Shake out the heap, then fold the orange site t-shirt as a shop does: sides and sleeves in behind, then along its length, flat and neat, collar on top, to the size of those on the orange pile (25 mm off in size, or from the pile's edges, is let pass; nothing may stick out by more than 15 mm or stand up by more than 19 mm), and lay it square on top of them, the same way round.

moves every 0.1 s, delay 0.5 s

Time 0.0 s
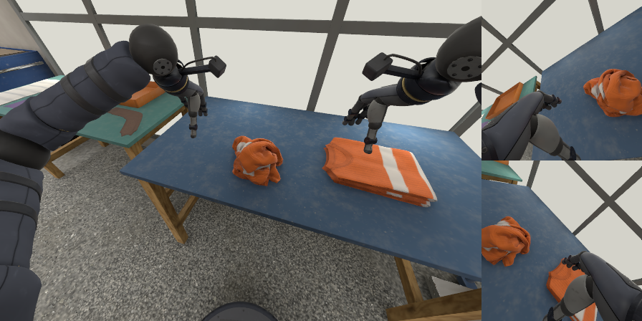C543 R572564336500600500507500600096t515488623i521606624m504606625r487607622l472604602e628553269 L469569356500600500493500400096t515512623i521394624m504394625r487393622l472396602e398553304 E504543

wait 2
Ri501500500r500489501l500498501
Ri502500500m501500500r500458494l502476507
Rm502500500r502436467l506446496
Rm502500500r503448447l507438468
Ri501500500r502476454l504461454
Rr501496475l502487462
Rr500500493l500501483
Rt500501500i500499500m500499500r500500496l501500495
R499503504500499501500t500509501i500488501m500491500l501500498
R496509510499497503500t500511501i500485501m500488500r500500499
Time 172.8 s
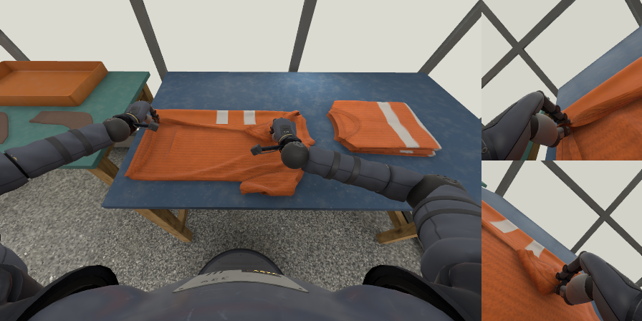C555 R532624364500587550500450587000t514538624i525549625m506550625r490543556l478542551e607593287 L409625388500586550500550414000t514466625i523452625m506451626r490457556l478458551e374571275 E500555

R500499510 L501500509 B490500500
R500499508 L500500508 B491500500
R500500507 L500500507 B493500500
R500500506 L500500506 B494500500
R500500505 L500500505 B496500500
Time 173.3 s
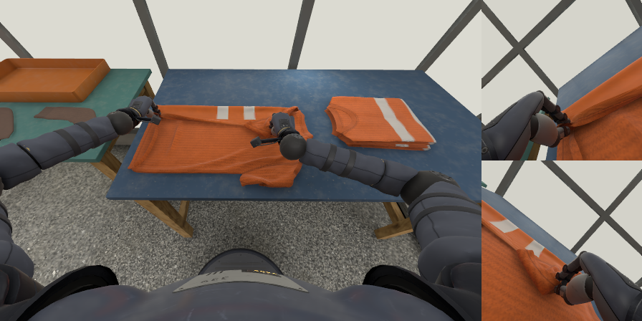C555 R532624371500587550500450587000t514538624i525549625m506550625r490543556l478542551e605593289 L409625395500586550500550414000t514466625i523452625m506451626r490457556l478458551e377572279 E500555

R500500503 L499500503 B497500500
L500500502
hold
hold
hold
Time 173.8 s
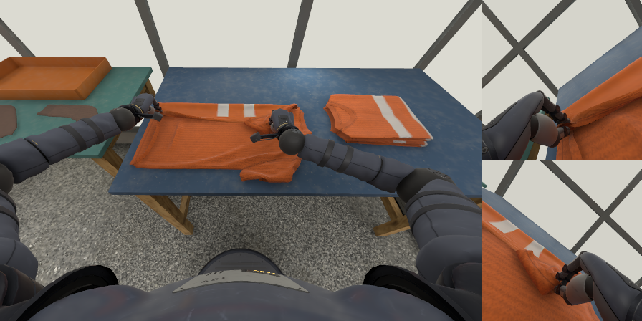C555 R532624374500587550500450587000t514538624i525549625m506550625r490543556l478542551e604593290 L409625398500586550500550414000t514466625i523452625m506451626r490457556l478458551e379572282 E500555

hold
hold
R501498498503500500500 L500500499503500500500
R503497495507500500500 L500500499506500500500
R505495491512500500500 L500501497509500500500
R505494489515500500500 L501500497511500500500
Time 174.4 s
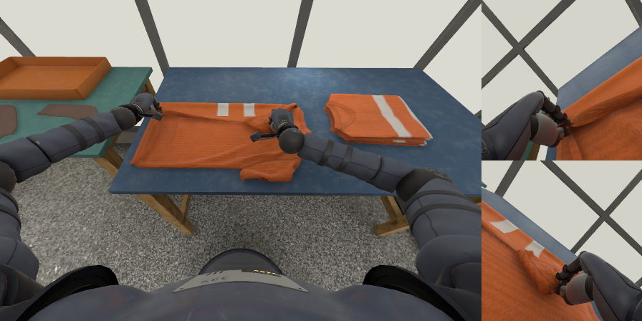C555 R532624374500587550500450587000t514538624i525549625m506550625r490543556l478542551e604593290 L409625398500586550500550414000t514466625i523452625m506451626r490457556l478458551e380572282 E500555

R505495488516500500500 L500501497512500500500
R505498488516500500500 L500501497512500500500
R505502488517500500500t505534483e504511485 L500502497512500500500
R505504488516500500500e502510487 L500502497511500500500
R504505490513500500500 L500502498508500500500
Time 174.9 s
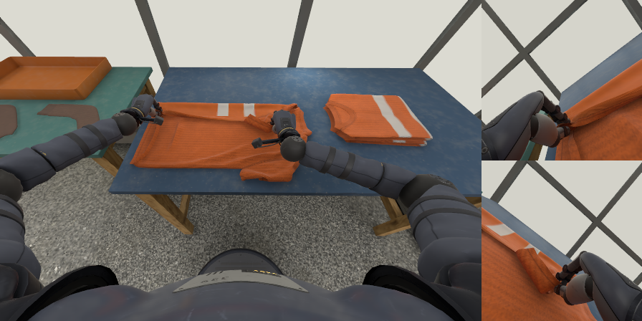C555 R534621371500576565500435576000t514538624i525549625m506550625r490543556l478542551e607596285 L409625398500578562500562422000t514466625i523452625m506451626r490457556l478458551e379580278 E500555

R502504493509500500500 L500501499506500500500
R501502496505500500500
hold
hold
hold
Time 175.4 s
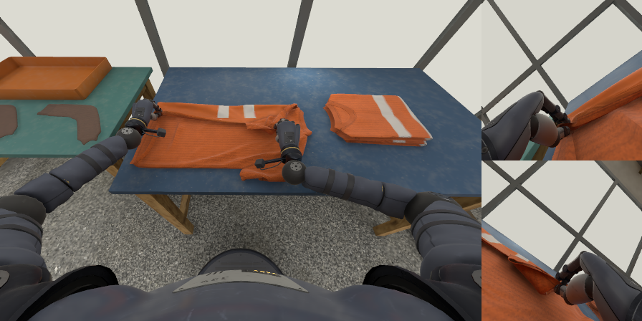C555 R536622366500557582500418557000t514539624i525549625m506550625r490543556l478542551e609601277 L409625397500566575500575434000t514466625i523453625m506451626r490457556l478458551e383595271 E500555

hold
R500500500
L499500499
hold
hold
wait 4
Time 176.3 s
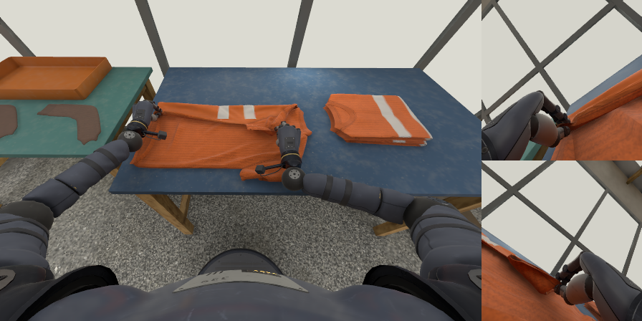C555 R536622365500553585500415553000t514539624i525549625m506550625r490543556l478542551e609602276 L409626397500564577500577436000t514466625i523453625m506451626r490457556l478458551e383597270 E500555

Le505510497
Le510518494
Le512520494
Le512518495
Le513517495
Le512516496
Le512514497
Le511512498
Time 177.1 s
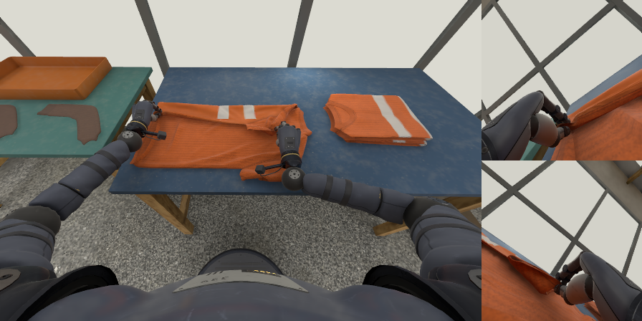C555 R536622365500553585500415553000t514539624i525549625m506550625r490543556l478542551e609603276 L409625397500564576500576436000t514466625i523453625m506451626r490457556l478458551e387602268 E500555

Le510510498
Le510510499
L500499500
Le509508499
hold
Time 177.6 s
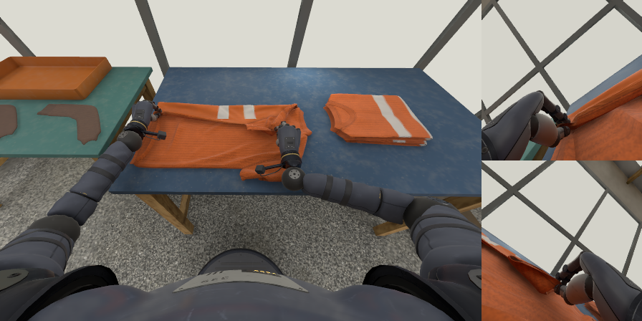C555 R536622365500553585500415553000t514539624i525549625m506550625r490543556l478542551e609603276 L409626397500565576500576435000t514466625i523453625m506451626r490457556l478458551e393610266 E500555

Le510508499
hold
Le510507500
R499496503499500500500 L499498502
R498490508498500500500 L500495504499500501500
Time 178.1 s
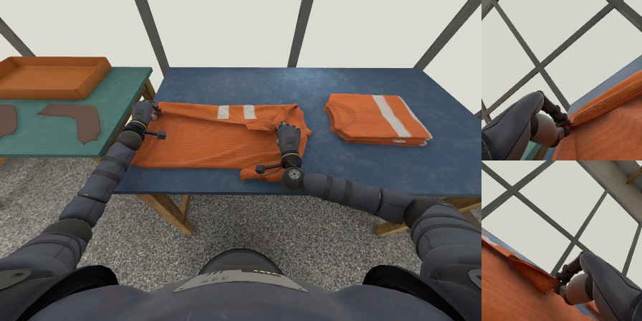C555 R536622365500553585500415553000t514539624i525549625m506550625r490543556l478542551e609602276 L409625397501565576500576435000t514466625i523453625m506451626r490457556l478458551e397614265 E500555

R496481516496500500500 L500490507497500501500
R495474522494500500500 L500488510495500500500
R494470525493500500500e495483522 L500486512494500500500
R493469526493500500500e493481524 L500485512494500500500
R494470527492500500500e491481523 L500485512494500500500
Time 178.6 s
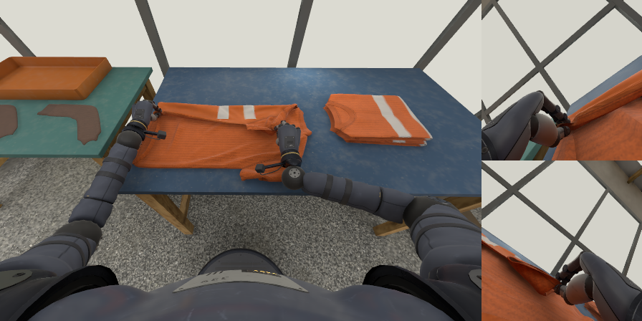C555 R536620366500555584500416555000t514539624i525549625m506550625r490543556l478542551e608602277 L409625398500565576500576435000t514466625i523453625m506451626r490457556l478458551e400616266 E500555

R495472528492500500500e489481523 L500487513494500500500
R496474530492500500500e488480523 L500488515494500500500
R497476532492500500500e487479522 L499489516494500500500
R497476533492500501500e486477522 L500489517494500500500
R497478534492500500500 L500490517494500500500
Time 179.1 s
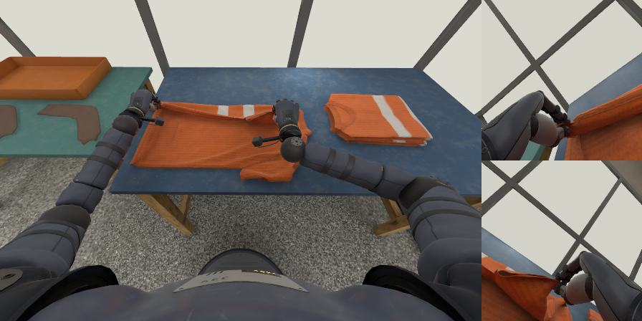C555 R533604381500566575500425566000t514538624i525549625m506550625r490543556l478542551e605593288 L409617404500573568500568427000t514466625i523453625m506451626r490457556l478458551e395606274 E500555

R498481535492500500500 L501491517494500500500
R498484536492500500500 L500492517494500500500
R498487537492500500500 L500494517495500500500
R499490539492500500500 L500496517495500500500
R499494540493500500500e470479517 L500497517496500501500
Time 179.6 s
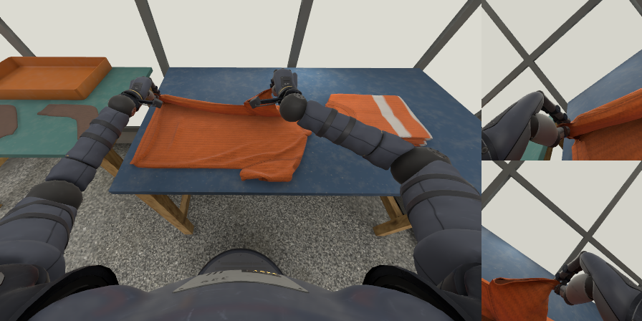C555 R531593397500576565500435576000t514538624i525549625m506550625r490543556l478542551e597582300 L409612412500580560500560420000t514466625i523453625m506451626r490457556l478458551e394595285 E500555

R499497540494500500500e466478516 L500497517496500501500
R500500539495500500500 L500500515496500500500
R500505537497500500500 L500501514497500500500
R501508532498501500500 L500502511498499500500
R501507526 L501501508
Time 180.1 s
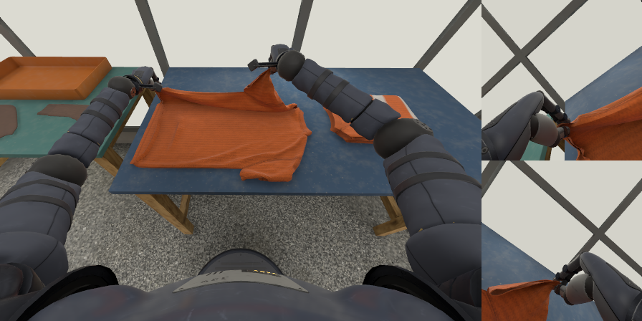C555 R530587417500585553500447585000t514538624i525549625m506550625r490543556l478542551e583571310 L409609421500585552500552415000t514466625i523453625m506451626r490457556l478458551e400585296 E500555

R501504516 L500501504499500500500
R500502506 L500499502
R501501501500500500500 L500499500
hold
hold
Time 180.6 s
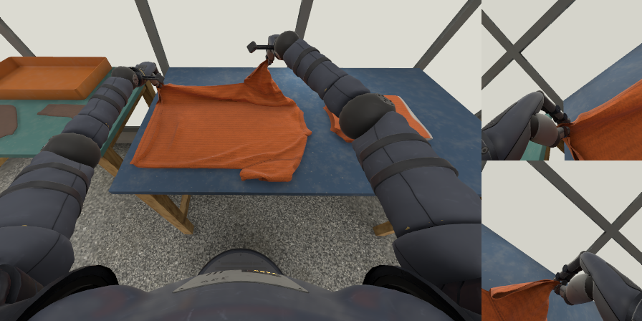C555 R530589435500588547500453588000t514538624i525549625m506550625r490543556l478542551e559562316 L409610427500588548500548412000t514466625i523453625m506451626r490457556l478458551e408579303 E500555

hold
hold
hold
hold
hold
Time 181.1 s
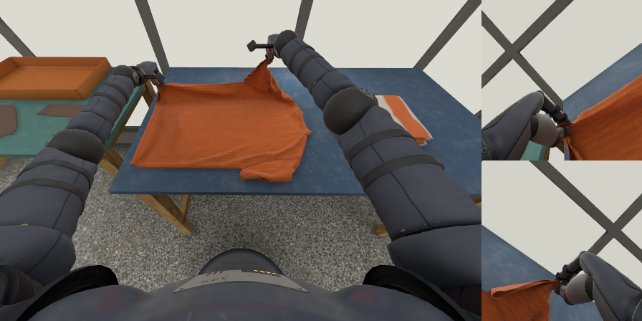C555 R530590437500588547500453588000t514538624i525549625m506550625r490543556l478542551e555561316 L409610428500588547500547412000t514466625i523453625m506451626r490457556l478458551e409578304 E500555

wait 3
R503499494499502500500 L500500497
R505498486498504500500 L500500494501500500500
R509497478498506500500 L500500491
R511496472497507500500 L500499488502500500500
R511497469497508500500 L500500486502500500500
R509498468497510500500e528502494 L499500485502500500500
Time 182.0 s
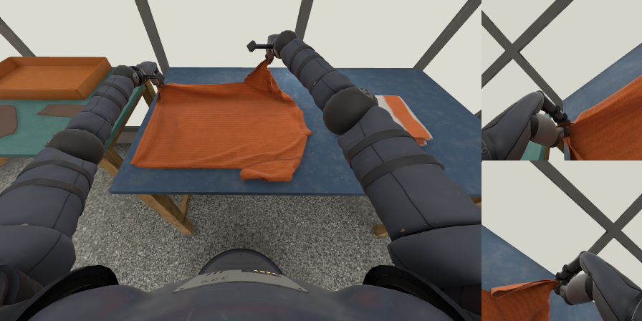C555 R530590437500588547501453588000t514538624i525549625m506550625r490543556l478542551e557561316 L409610428500588547500547412000t514466625i523453625m506451626r490457556l478458551e409578304 E500555

R506501468498512500500 L500501485502500500500
R503503468499514500500 L500502485502500500500
R501507468499515500500 L500503485502500500500
R501509468500514500500 L500504485502500500500
R500512469501511499500 L500505485503500500500
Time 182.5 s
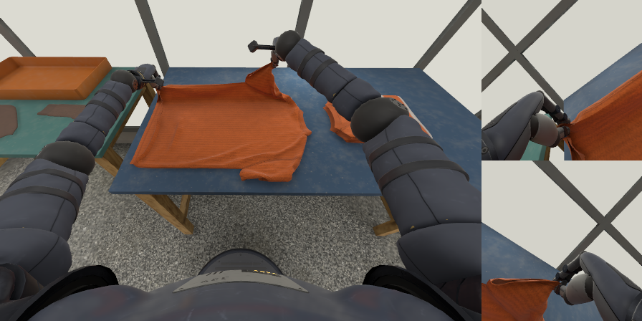C555 R535589423506590543512457589000t514538624i525549625m506550625r490543556l478542551e576566314 L409610422500587550500550413000t514466625i523453625m506451626r490457556l478458551e401584297 E500555

R500515470501508498500 L500506485503501499500
R499518471502507498500e506512495 L500507485503501499500
R499519472502506499500e506511495 L500508486503500500500
R499521474503502498500e510512493 L500509486504500500500
R499523475505497497500 L500510487505500500500
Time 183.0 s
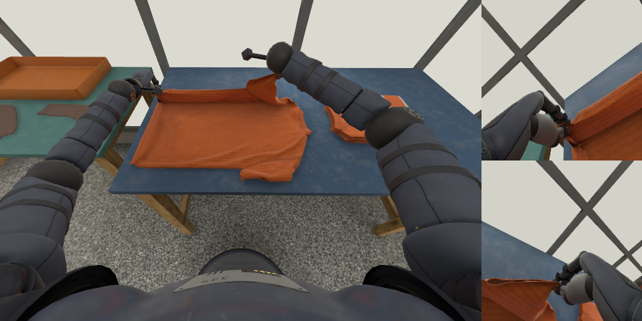C555 R537591406516590541534456583000t514538624i525549625m506550625r490543556l478542551e581571311 L409612414499585553500553415000t514466625i523453625m506451626r490457556l478458551e395590289 E500555

R499525476506495497500 L500510488505500500500
R499526477506494497500 L501510488505500500500
R498526479507492497500 L501511489505500500500
R498526481508490497500 L500511490505500500500
R499527484509489497500e517512485 L500511491505500500500
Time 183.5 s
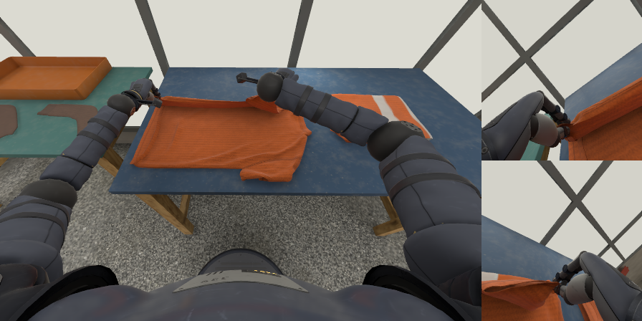C555 R537601391522587544539450578000t514538624i525549625m506550625r490543556l478542551e587578307 L409616407500581559500559419000t514466625i523453625m506451626r490457556l478458551e391598280 E500555

R500526487510488497500e516510485 L500511492505500500500
R499521490508490498500e513508487 L500509494504500500500
R499515492506493499500 L500506495503500500500
R499507496503496499500 L500503497502500500500
R500502499
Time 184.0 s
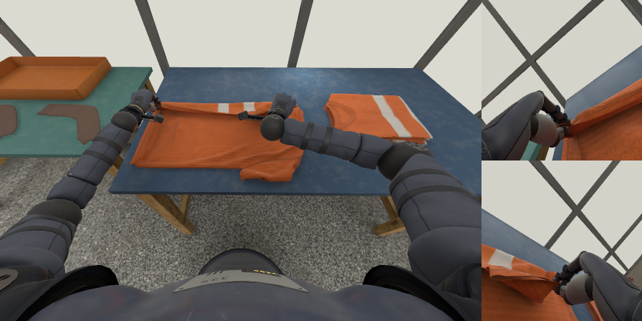C555 R536616379519577561522436574000t514538624i525549625m506550625r490543556l478542551e596586299 L409622401500574567500567426000t514466625i523453625m506451626r490457556l478458551e393606272 E500555

hold
hold
hold
hold
hold
